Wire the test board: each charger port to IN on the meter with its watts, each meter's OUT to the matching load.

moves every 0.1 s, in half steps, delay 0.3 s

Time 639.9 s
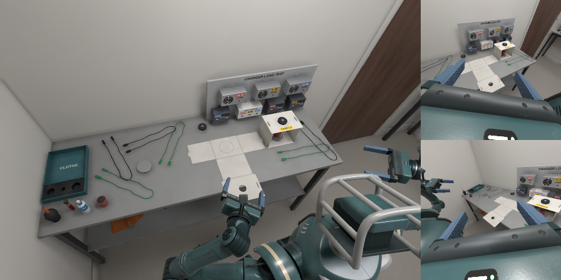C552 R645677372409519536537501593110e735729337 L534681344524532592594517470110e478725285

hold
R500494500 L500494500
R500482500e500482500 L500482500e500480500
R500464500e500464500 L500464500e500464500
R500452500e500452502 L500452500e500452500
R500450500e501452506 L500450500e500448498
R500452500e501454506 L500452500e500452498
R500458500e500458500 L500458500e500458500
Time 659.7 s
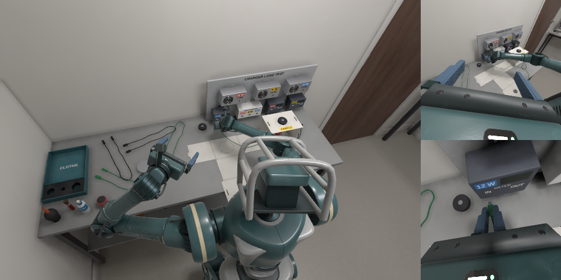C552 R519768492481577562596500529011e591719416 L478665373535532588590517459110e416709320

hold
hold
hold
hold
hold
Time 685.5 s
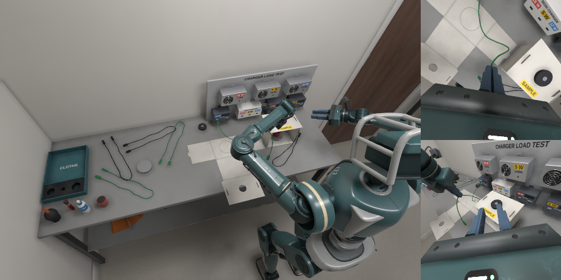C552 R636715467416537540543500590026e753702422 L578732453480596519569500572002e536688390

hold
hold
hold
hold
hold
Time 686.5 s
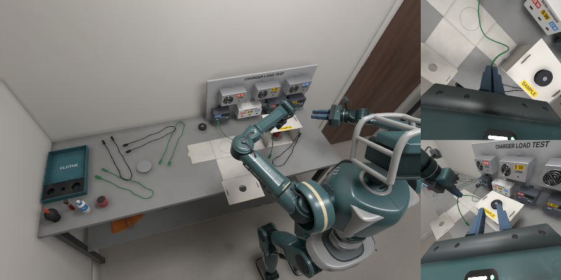C552 R636715467416537540543500590026e753702422 L579733453480596519569500572002e536688390

hold
hold
hold
hold
hold
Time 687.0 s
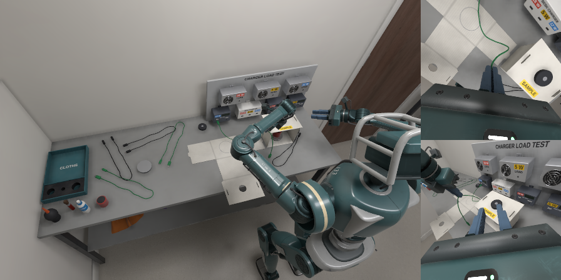C552 R636715467416537540543500590026e753702422 L579733453480596519569500572002e536688390

hold
hold
hold
R503508504500504498503 L487496496500494500500
R506516509497510496500 L474492491500486500500
R509528517495518493500 L454486482500478500500
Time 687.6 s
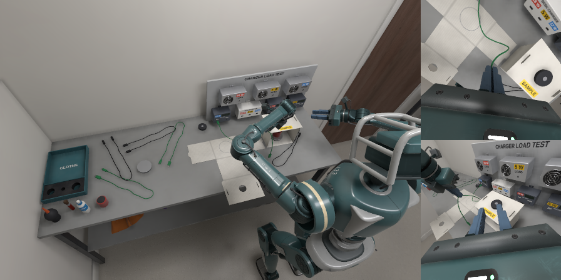C552 R636715467416537540543500590026e753702422 L578733453480596519569500572002e536688390

R515540524494524489500 L436480475500470500500
R519548527492530489500 L427478471500464500500
R522552529492532487500 L423476470500462500500
R522554531490532488500 L423476470500462500500
R520556533490534488500 L423480470498464500500e472478458
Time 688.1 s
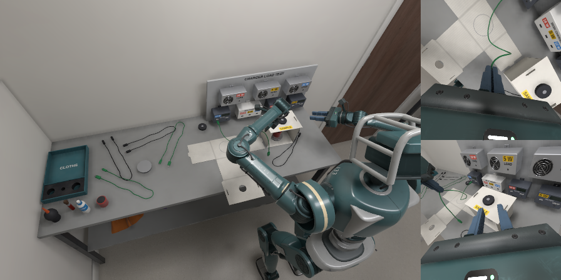C552 R639723472427545552558501581029e751705423 L566729448477596515552500586002e529687384

R520556531488534490500 L425494471498468502500e474478458
R520554531488532490500 L428508473501474504500e474490458
R522554531488532490500 L429528470501480504500
R522554529486534490500e469514522 L430542472501484506500
R522554529486534492500 L430552472501486506500
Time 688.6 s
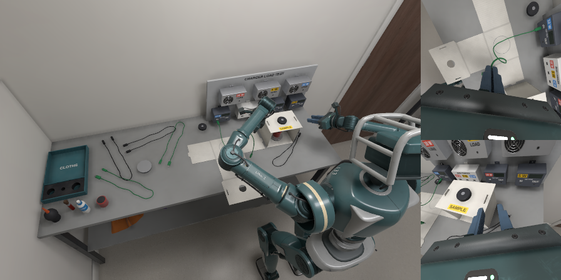C552 R645738480450558565580501560029e745710428 L546726440472596507524500597002e522683373

R520554531486532492500 L432554472499488506500
R520556531484532493500 L432552472501488506500
R520554531485532495500 L432552472501488508500
R519552527487532496500 L434554472501488508500
R519546523487528496500 L436556473501490506500
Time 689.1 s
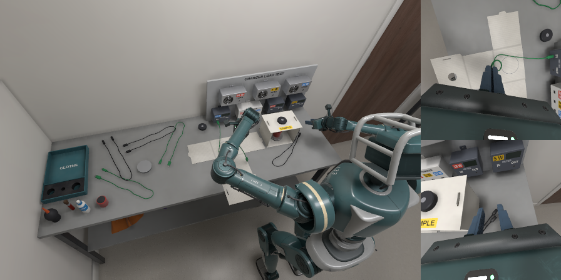C552 R650752489475569568594501533029e736715433 L527738432467594503510500599002e515689362

R513534518489520498500 L443558476501492506500
R508520513493512497500 L449560479499496506500
R505510505498506498500 L456564480499496508500
L458566479501496508500
L457566477501498506500
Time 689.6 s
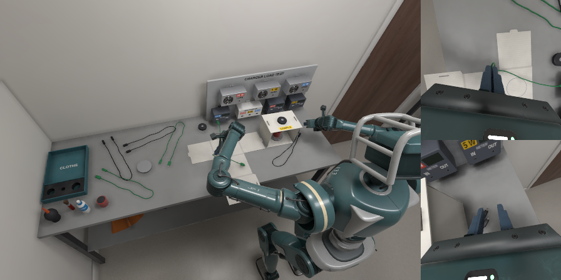C552 R654763494492577564599500512029e730719436 L511754426461592501502500600002e512695353

L458564479499498506500
L460562481499498506500
L462560483501498506500
L471548485501498504500
L479536488
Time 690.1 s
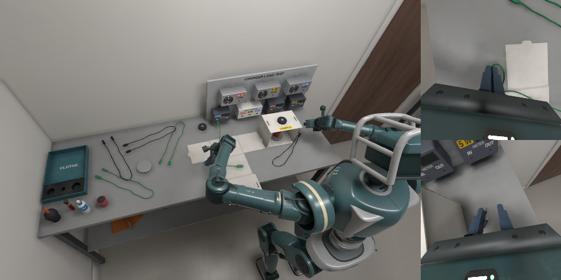C552 R655763494493577564599500511029e730720436 L500771420455589499499501600002e511701350

L489522494500500502500
L493512497
hold
hold
L502500500
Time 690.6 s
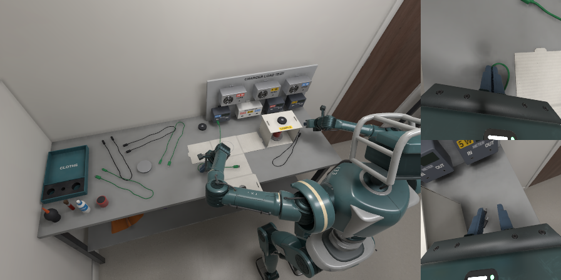C552 R654763494493577564599500511029e730720436 L494780418453588499498500600002e511704348

hold
hold
hold
hold
hold
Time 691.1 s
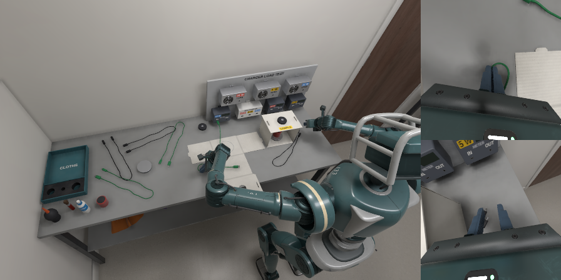C552 R655763495493577564599500511029e730720436 L494780418453588499498500600002e511704348

hold
R497498494500496500500 L500500500500500500510
R492498487498490500500 L500500500500500500520
R487496474496482499500
R483494463496474499497 L500498500
R479492453496468499500e519484494 L500494500
R476492448494466499496 L500486500
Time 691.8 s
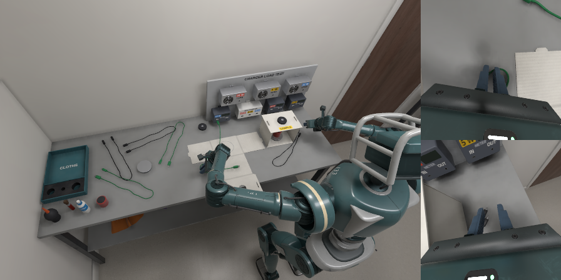C552 R653763493490577563599500516029e731719435 L494780418453588499498500600020e511704348

R474490448493464497500 L500474500
R472492448493464497500 L500462500500502500500
R472492448493464497500 L504460501500508500503
R470494451493464497500 L506464501500516502506
R463496456493464497500 L512476500500524502500
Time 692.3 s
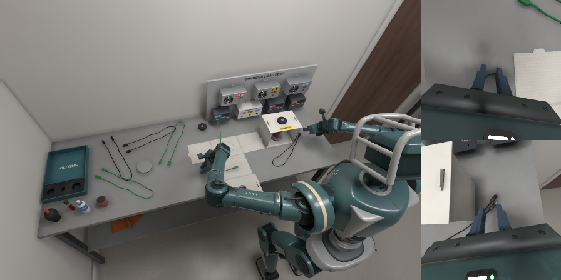C552 R647760480474580553589499545024e735716434 L495776418453588499498500600022e511703347

R458498461495464497500 L514486499500530502503
R455498464495466495500 L518494501500534502500
R453500466495466495500 L518494501500536502500
R451500466495464495500 L518496501500536502500e497492472
R451500466497464494500 L518496501500536502500e497488472
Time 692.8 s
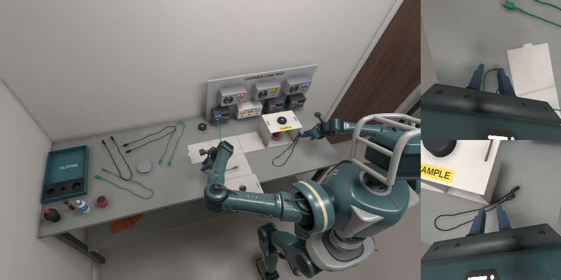C552 R638759468461584539570500572024e733715436 L497769418452588509518500598031e510701341

R453504464497464494500 L518494501502536502500
R456508461497464494500e466496516 L518494501502536502503
R460510461497464496500 L518494501502536502500
R464514460497466494500 L518494501500536502500
R464518458497466494500 L518496499500536502500
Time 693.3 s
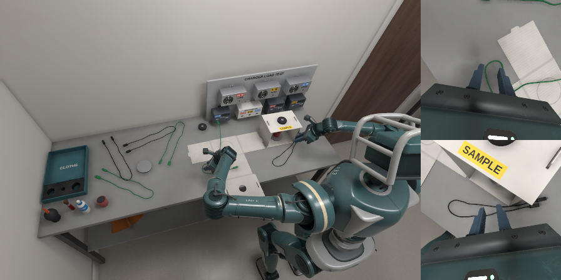C552 R625760458456587521543499590024e723715440 L502768418456586525549499587031e509699333

R464518458499466494500 L518496501502536502500
R468518459499466494500 L518498501504536501500
R471514465499470494500 L518498501504536501500
R479510475499478496500 L518500499502536502500
R487506484500486498500 L518500499502536502500
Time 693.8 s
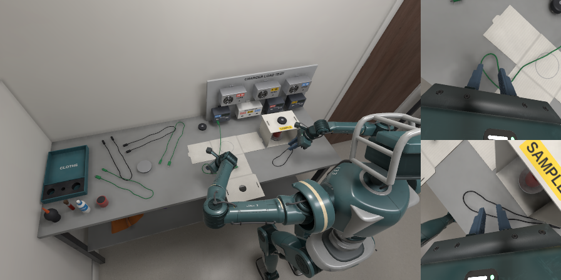C552 R616764447456590506512500599024e714716443 L507766418465585540575500566034e510698325

R494504491 L520500500502536502500
L518500501502536500500
R500500500 L518500501502536500500
L516498501504536501500
L518498501504536501500
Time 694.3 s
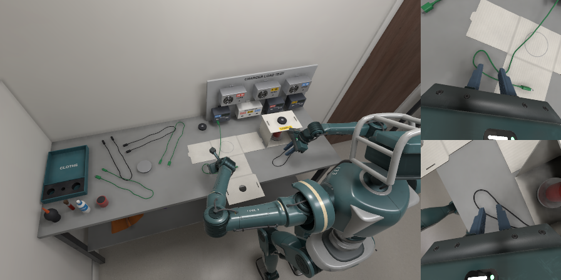C552 R612766442458591499497500600024e710717444 L512766418479583551593500537034e511698319

L518500501504536499500
L518500501502536500500
L516500501502536502500
L516500501502536502500
L516500499504536499500
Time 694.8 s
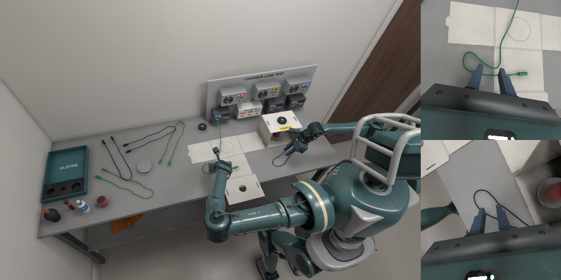C552 R612766442458591499497500600024e710717444 L517766418498582558600499505034e511698315

L518500499502536500500
L518500501502536500500
L519500503502536500500
L516502501502536500500
L516500499502536500500
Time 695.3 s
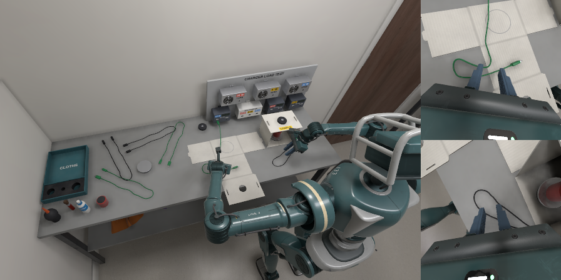C552 R612766442458591499498500600024e710717444 L521766419517580557596500472034e511698316

L518500499502536500500
L518500501504536497500
L518500501502536498500
L518500501502538498500
L516500501502536498496e496500531
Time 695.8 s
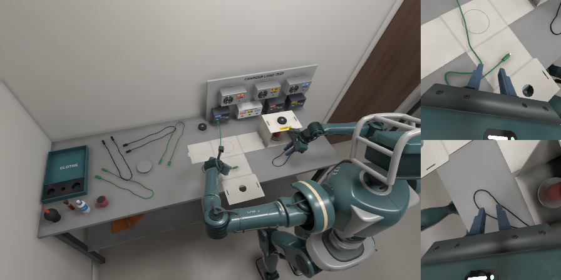C552 R612766442458591499498500600024e710717444 L526766419536579550581500442034e510699320

L516502499502532498500e497498529
L514500499502528500500
L510500498500522500500
L504500501500514500500
hold
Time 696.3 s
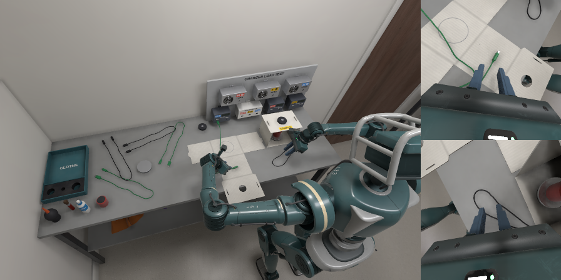C552 R612766442458591499498500600024e710717444 L531766419552577538559500419030e509699328

L500502500500500500497
hold
hold
L500500500
hold
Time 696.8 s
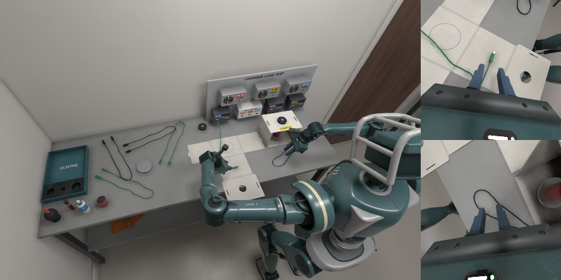C552 R612766442458591499498500600024e710717444 L532766419555577533552500415027e509700330

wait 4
R494508491
R488518482500498500497
R482526471500496500500
R477532464500496500500
R476536458500494500500
R476536460500494500497
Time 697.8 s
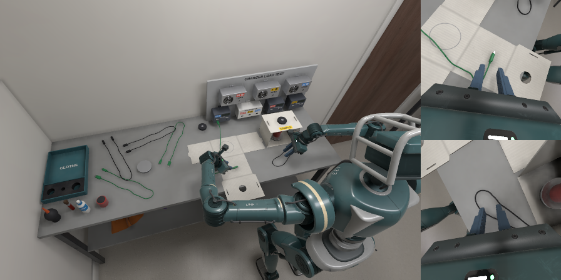C552 R610768439458591499497500600021e707719444 L532766419555577533552500415027e509700329

R482532469
R488528480500498500500
R494524491
R498522498
R500518500
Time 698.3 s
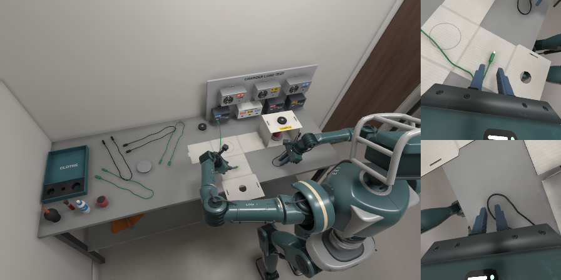C552 R605777430458591497493500600018e701725442 L532766419555577533552500415027e509700329

R500512500
R500506500
hold
L500500500
hold
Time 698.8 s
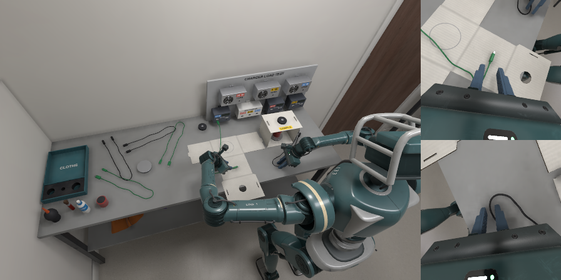C552 R604782429458591497492500600018e701727442 L532766419555577533552500415027e509700329

R500504500500500500482
hold
hold
R500504502
hold
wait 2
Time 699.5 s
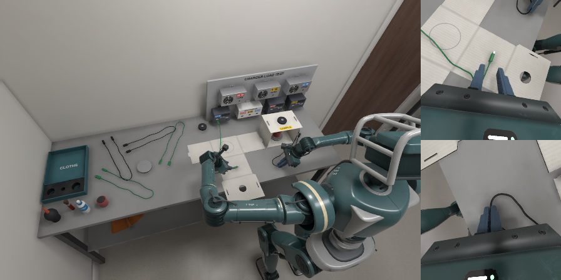C552 R604782429458591497492500600002e701727442 L532766419555577533552500415027e509700329

hold
R509494504 L511506504500504500500
R520482509500498502500 L524514510500508500504
R535460514499494504500 L537518515500512500500
R548446518499494504500 L544520516500514500505
R559434522499492504500e569452501 L546522516500516500500
R563428523499492504500 L542524517500514500500
R566426524499492506500 L531524513500510500500
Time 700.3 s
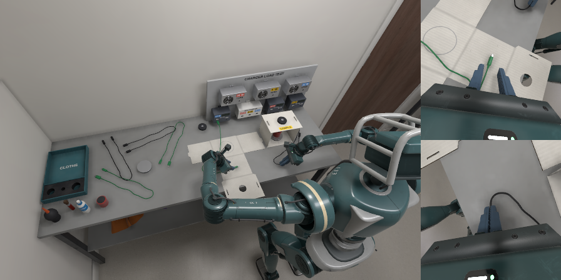C552 R610776431456590495490500599002e710723442 L538769421557577530547500412033e509701335

R566426524499492506500 L518524507
R564426527499492506500 L506524501500502500500
R563426531497492507500 L502522500
R564428539498494509500 L500516498
R566430547498496511500 L502508498
